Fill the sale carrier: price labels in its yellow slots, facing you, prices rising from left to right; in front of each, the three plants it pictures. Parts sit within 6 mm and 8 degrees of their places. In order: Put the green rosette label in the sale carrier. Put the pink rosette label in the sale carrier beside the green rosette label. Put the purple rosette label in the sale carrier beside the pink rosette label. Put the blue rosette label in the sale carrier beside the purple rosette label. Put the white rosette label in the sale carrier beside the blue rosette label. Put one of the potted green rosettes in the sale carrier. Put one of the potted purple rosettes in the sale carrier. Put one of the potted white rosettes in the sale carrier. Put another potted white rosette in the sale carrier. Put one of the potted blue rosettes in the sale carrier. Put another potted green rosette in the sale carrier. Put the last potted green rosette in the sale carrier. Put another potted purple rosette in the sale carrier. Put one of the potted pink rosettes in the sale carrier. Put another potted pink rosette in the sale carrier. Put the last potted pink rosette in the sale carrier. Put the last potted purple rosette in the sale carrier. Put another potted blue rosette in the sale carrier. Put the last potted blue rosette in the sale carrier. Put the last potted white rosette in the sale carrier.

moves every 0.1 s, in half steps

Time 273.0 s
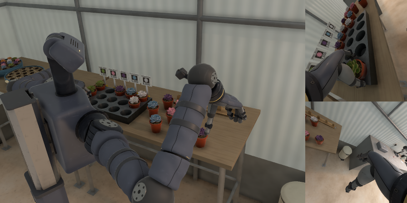C530 R544624424500600500581500559096t515488623i521606624m504606625r487607622l472604602e492623355 L374706634507598516401505511083t515503624i524405625m507404625r490461563l478460556e317649561

L498502499r500500505
L500492500r500499505
L499476502r500498504l500500501
L504448502r500499501
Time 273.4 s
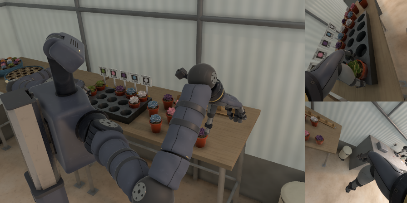C530 R544624424500600500581500559096t515488623i521606624m504606625r487607622l472604602e492623355 L374703634507598516401505511083t515503624i524405625m507404625r490460569l478460558e317648561

L507422499r500500499
L532420493r500500497l501501501
L565436490
L588464488e516494526
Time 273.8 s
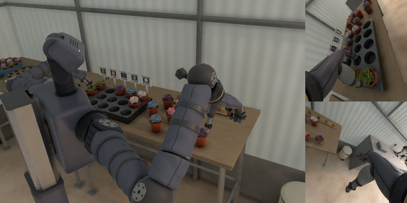C530 R544624424500600500581500559096t515488623i521606624m504606625r487607622l472604602e492623355 L381687633507598516401505511083t515503624i524405625m507404625r490460567l479461559e317645563

L603488486502498501500
L605498485
L604500484503498499500
L604500482503498499500
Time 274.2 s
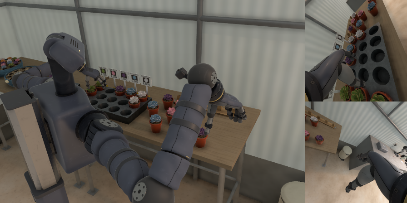C530 R544624424500600500581500559096t515488623i521606624m504606625r487607622l472604602e492623355 L404686629506598518401504510083t515503624i524405625m507404625r490460566l479461560e323642570

L604500482504498500500
L604500484
L604500484502498501500
L605500485504498502500
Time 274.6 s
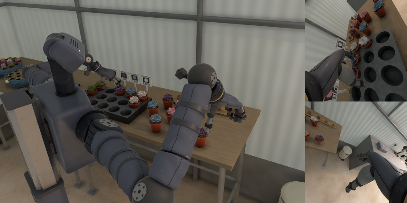C530 R544624424500600500581500559096t515488623i521606624m504606625r487607622l472604602e492623355 L427686626504598519400503509083t515503624i524405625m507404625r490460566l479461560e333636581

L605500485504498500500
L604500482
L604498484503498499500
L604498484504498500500e586474538
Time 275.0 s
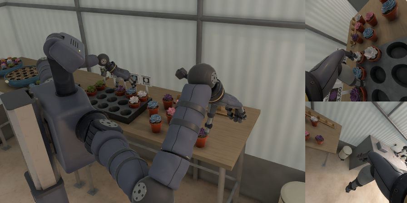C530 R544624424500600500581500559096t515488623i521606624m504606625r487607622l472604602e492623355 L451686622504598522400502507083t515503624i524405625m507404625r490460566l479461560e350632592

L604500484504498500500
L604498484504498500500
L604500482
L604500482503498499500
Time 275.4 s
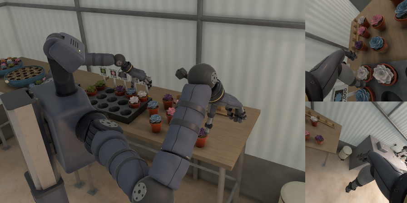C530 R544624424500600500581500559096t515488623i521606624m504606625r487607622l472604602e492623355 L474686618503597524400501506083t515503624i524405625m507404625r490460566l479461560e372627598

L604500484504498500500e601480507
L604500484504498502500
L604500484
L596512485503498499500
